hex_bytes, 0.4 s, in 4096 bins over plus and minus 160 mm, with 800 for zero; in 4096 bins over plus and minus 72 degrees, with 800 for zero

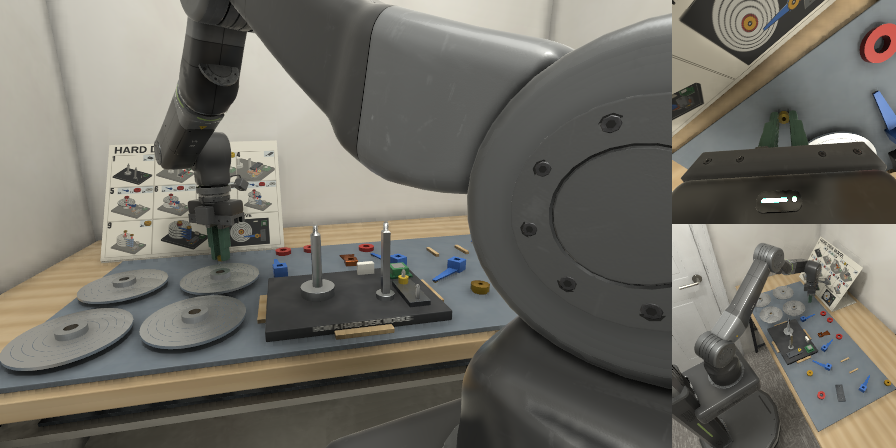R -262 237 705, -1 100 -1, 94 0 -35, 14. Base. Camera 261, -1 24 97, 100 3 0

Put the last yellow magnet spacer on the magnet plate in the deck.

8F69F96817F9802840ED0800800800
